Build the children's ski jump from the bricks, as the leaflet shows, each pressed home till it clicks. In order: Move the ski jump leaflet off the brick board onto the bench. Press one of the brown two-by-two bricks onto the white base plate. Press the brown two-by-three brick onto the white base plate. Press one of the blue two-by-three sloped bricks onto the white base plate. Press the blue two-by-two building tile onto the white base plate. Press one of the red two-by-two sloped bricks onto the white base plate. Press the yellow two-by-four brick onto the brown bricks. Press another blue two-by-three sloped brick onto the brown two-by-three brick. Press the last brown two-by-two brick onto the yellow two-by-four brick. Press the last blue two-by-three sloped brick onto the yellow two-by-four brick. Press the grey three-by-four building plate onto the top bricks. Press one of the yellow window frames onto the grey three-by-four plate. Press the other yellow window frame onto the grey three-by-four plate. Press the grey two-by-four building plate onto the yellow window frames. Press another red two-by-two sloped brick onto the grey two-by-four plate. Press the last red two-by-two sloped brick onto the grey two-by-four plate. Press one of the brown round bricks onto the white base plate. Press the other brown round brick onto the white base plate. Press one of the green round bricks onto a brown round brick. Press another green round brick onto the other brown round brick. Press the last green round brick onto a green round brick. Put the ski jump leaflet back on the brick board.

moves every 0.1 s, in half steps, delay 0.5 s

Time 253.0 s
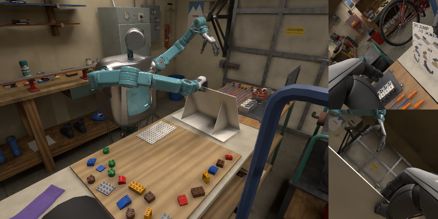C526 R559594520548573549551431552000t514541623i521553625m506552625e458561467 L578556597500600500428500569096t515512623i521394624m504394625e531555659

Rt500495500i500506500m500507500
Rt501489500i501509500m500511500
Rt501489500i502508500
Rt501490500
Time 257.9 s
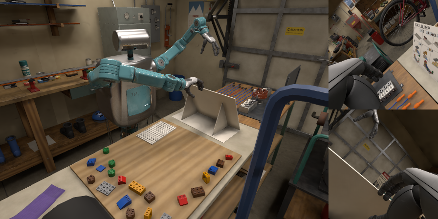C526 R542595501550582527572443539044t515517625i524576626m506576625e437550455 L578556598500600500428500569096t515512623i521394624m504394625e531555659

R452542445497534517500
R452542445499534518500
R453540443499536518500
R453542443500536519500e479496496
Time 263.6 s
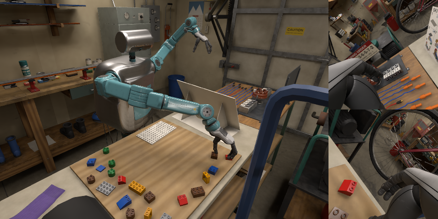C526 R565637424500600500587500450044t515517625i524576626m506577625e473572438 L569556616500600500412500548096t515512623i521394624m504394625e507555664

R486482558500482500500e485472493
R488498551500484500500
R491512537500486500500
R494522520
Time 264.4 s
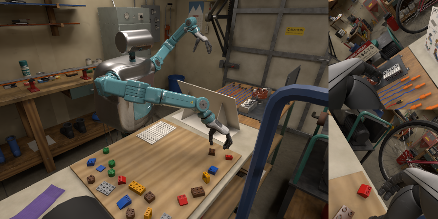C526 R562634439500600499594500466044t515517625i524576626m506577625e469566436 L569556616500600500412500548096t515512623i521394624m504394625e507555664

hold
R495510521500498500500
R491522539500496500500
R491538534501496501500
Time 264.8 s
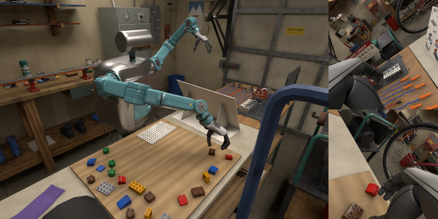C526 R562637439500600499594500467044t515517625i524576626m506577625e470568436 L569556616500600500412500548096t515512623i521394624m504394625e507555664

R494550517t500504500i500496500m500497500
R497548506500498500500t500506500i500494500m500495500
R501536501t500506500i500494500e508514506
R500520500t500505500i500494500m500495500
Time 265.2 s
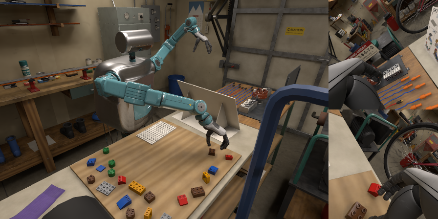C526 R561639443500600499595500468044t515517625i524576626m506577625e470568436 L569556616500600500412500548096t515512623i521394624m504394625e507555664

Rt500505500i500494500m500495500
Rt500505500i500493500m500495500
Rt500500499i500499500m500495500
R500500500t500508498i499494498m500497499
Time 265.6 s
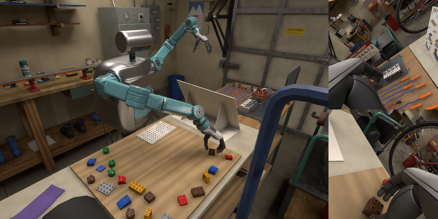C526 R560648446500600500595500470035t515522625i524571626m506572625e471573436 L569556616500600500412500548096t515512623i521394624m504394625e507555664

Rt502523493i498488496m500492496
Rt504536487i498482494m500486494
Rt504538484i498481493m499484493
Rt504537485i497480493
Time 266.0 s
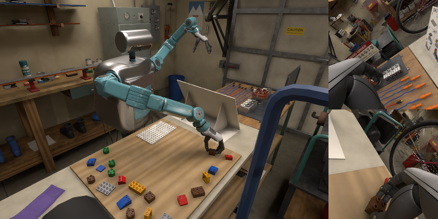C526 R560649446500600500595500470029t515524625i524567626m506568626e471573437 L569556616500600500412500548096t515512623i521394624m504394625e507555664

R496488501500498500500
R491468503500492500500t505536485
R481460507500484500500
R469468511500472500500
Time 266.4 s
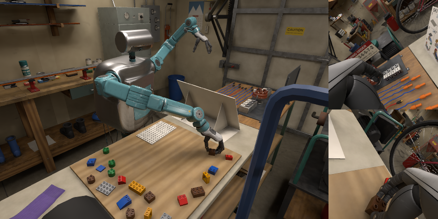C526 R560649446500600500595500470025t515526624i524566626m507567625e471573437 L569556616500600500412500548096t515512623i521394624m504394625e507555664

R462478515501466499500
R459486515503462500500
R457490516501462501500
R457494516500462500500e464492480
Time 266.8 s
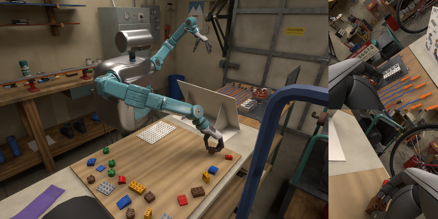C526 R557643447500600499598500478025t515527624i523566626m506567625e469570435 L569556616500600500412500548096t515512623i521394624m504394625e507555664

R456496515500462500500e464500480
R456496515500460500500e464506480
R456498515500460500500
R459496515500462500500
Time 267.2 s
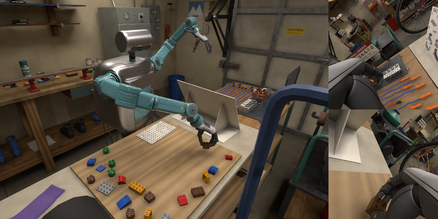C526 R550640450500600500600500502025t515527624i523566626m506567625e460568429 L569556616500600500412500548096t515512623i521394624m504394625e507555664

R457498516500462503500
R457500516500460503500
R457500516500460500500
R456500515500462500500
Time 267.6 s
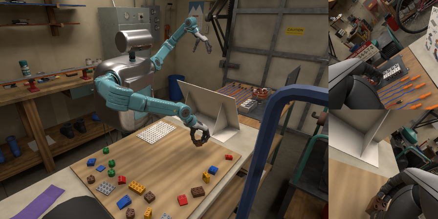C526 R540640453501600500595499530025t515527624i523566626m506567625e452569424 L569556616500600500412500548096t515512623i521394624m504394625e507555664

R456498515500462500500
R457498516500460500500
R457500516501460501500
R459500515501462501500e489504497
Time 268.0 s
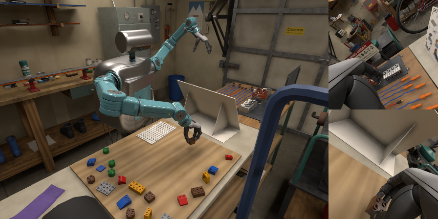C526 R531639456500600500583500556025t515527624i523566626m506567625e446573421 L569556616500600500412500548096t515512623i521394624m504394625e507555664

R457500516500462500500
R457500516499462501500
R456500515499462501500
R459498515500462500500
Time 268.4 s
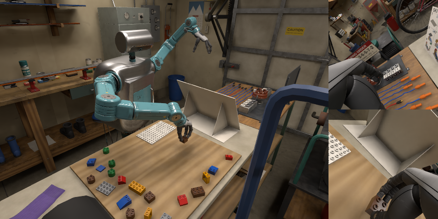C526 R521639460500600500561500579025t515527624i523566626m506567625e442576420 L569556616500600500412500548096t515512623i521394624m504394625e507555664

R457498516501460501500
R457500516501460501500
R457500516500462500500
R456500515500462500500e500496500
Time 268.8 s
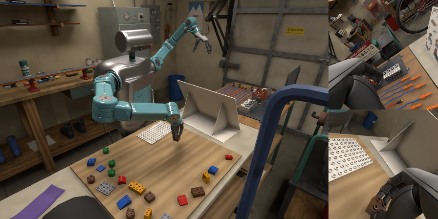C526 R512639463500600500537500593025t515527624i523566626m506567625e439577419 L569556616500600500412500548096t515512623i521394624m504394625e507555664

R457498513500462500500
R457498516499462501500
R457498516499462501500
R457500516500462500500
